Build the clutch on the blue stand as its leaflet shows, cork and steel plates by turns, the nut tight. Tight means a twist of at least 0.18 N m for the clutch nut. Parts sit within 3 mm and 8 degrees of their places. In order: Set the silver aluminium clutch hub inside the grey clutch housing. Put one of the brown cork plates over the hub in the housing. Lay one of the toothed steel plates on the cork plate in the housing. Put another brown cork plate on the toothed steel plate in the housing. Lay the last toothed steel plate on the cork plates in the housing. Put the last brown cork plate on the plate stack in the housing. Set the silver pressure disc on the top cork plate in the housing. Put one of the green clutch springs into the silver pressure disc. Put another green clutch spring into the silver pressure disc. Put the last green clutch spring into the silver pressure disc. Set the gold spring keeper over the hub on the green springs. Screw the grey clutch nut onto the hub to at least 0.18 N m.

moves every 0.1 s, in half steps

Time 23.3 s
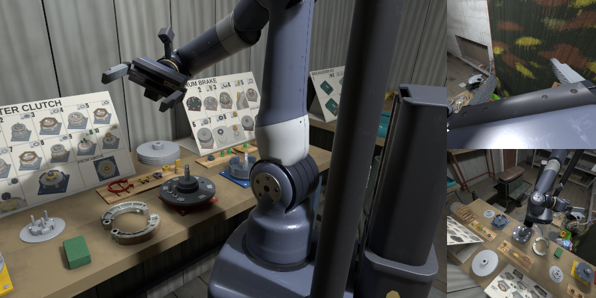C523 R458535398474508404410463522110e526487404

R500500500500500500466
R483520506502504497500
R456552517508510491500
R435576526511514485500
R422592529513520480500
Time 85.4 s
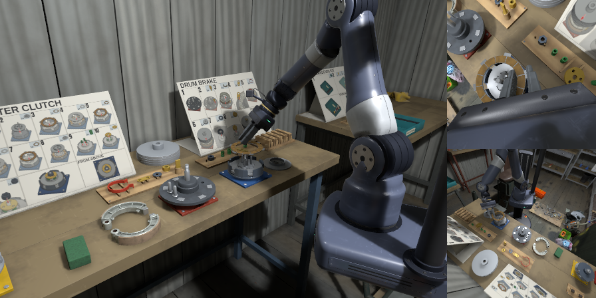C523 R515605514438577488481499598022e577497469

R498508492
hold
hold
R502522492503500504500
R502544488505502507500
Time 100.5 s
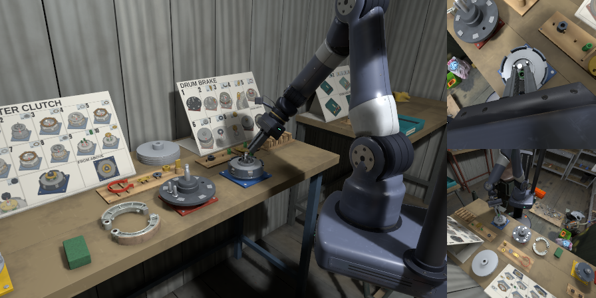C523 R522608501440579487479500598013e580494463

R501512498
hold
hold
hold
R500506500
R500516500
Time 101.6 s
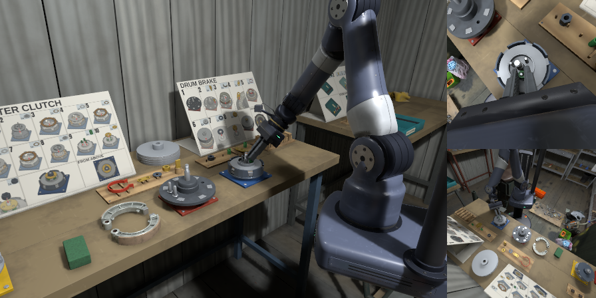C523 R522613501440579487479500598013e578496467

hold
R502498501500500500510
R502498501500500500507
R500500500
hold
hold
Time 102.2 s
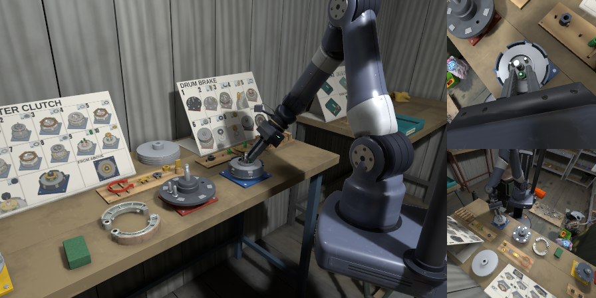C523 R522613501440579487479500598020e577496467

hold
R501476498
R499458506500502500503
R489466535500514500500
R477486570500530500500
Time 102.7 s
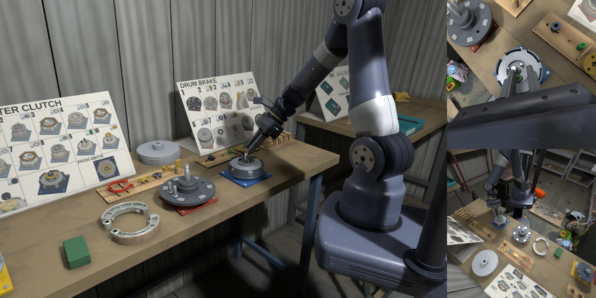C523 R520607506439579492486500599023e579494464

R470508591498544499500
R467524600500552500500
R466530605500554500500
R469530600500552500500
R475524585502542501500
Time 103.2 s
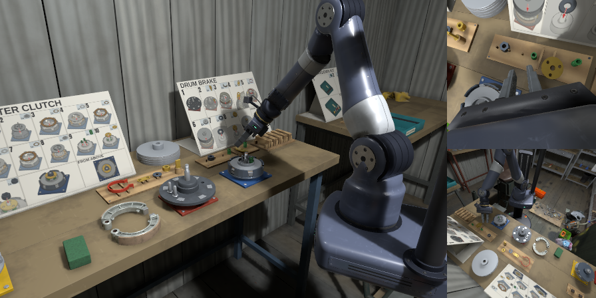C523 R512614533442579519532501595023e572501474

R480518564502530501500
R488510537500516500500
R497504514
hold
hold
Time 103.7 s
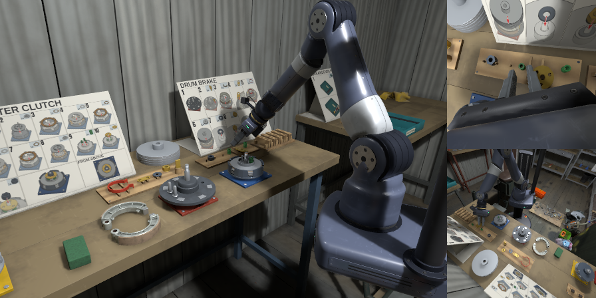C523 R510616540444579525541501591023e569504478

R492512502503502499500
R482524504
R479528504
R483522506
R488518505
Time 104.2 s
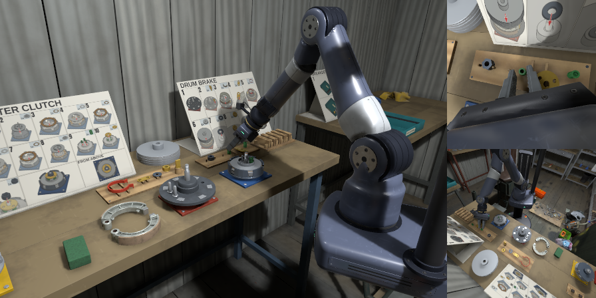C523 R505622541444579526542500591023e565508481

R491514504
R495508502
hold
hold
R500500500500500500477
hold
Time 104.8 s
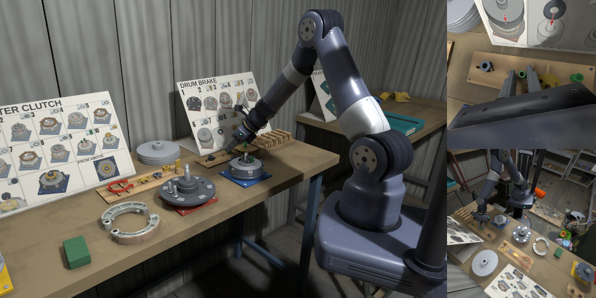C523 R504623542444579526542499591018e563510483

hold
hold
hold
hold
R504472493
R507448488504494497500
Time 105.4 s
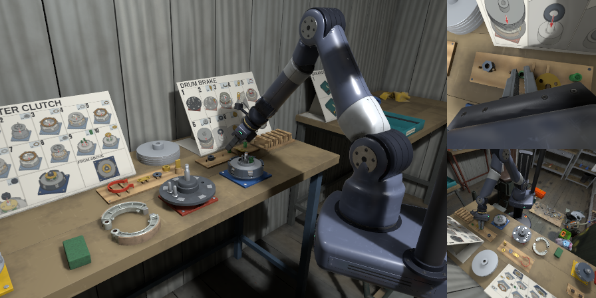C523 R504620541444579526541499591013e564508482

R515448474518468489500
R520466461531440478500
R523476455535428474500
R524480454537422470500
R524484456537420470500
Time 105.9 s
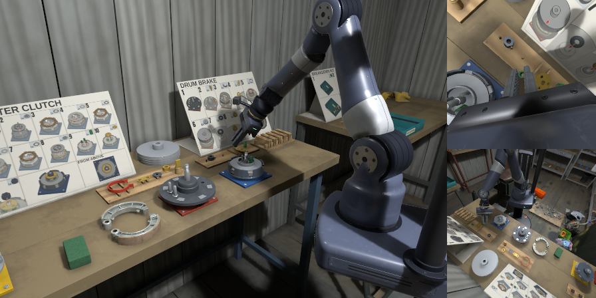C523 R510612531450584518481468593013e570500472

R523486460536420472500
R523486460534420473500
R522486462532420472500
R522488464532418472500
R521488466532418472500
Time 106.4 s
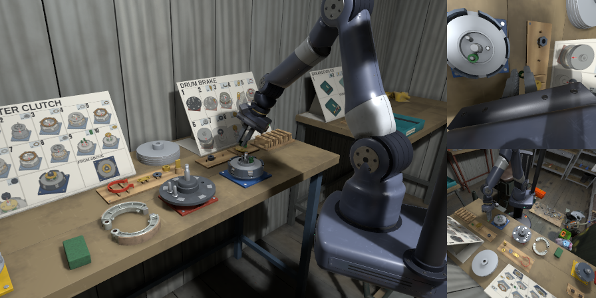C523 R515608521462592512417460539013e573496464

R520488468530418471500
R520488468528418470500
R521488471526420471500
R521488471524418470500
R521488471522418469500
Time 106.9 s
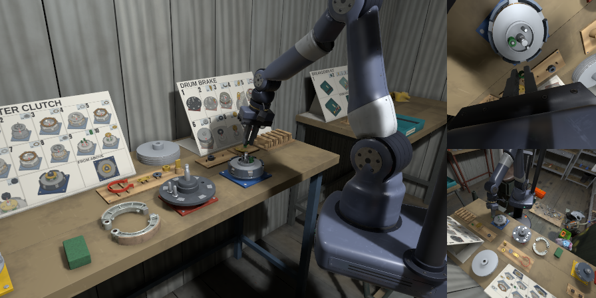C523 R521605512480597513409487460013e574493457

R521486471522416469500
R521486471520416468500
R523488472520418465500
R521488475518420464500
R519486474516418463500
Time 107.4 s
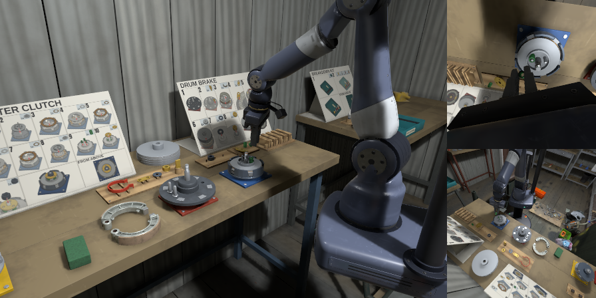C523 R526601505498597523466521408013e576491449

R515486474515418460500
R508488477514420459500
R499492481512420458500
R493496484513420457500
R483498486514420455500
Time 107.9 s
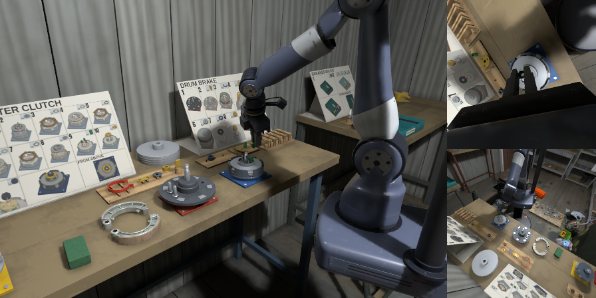C523 R526599499513591540548529417013e574490444

R472500489511424456500
R466502490510426453500
R467506493510432453500
R478514494509444459500
R492516498505462471500
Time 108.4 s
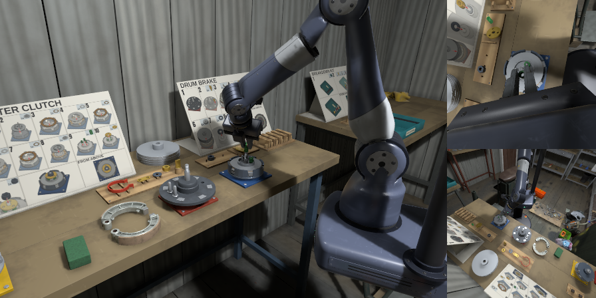C523 R518601497519580557593504464013e564494443

R500510500502482485500
hold
R500500500500500500500
hold
R500502500500500500500
R499516502
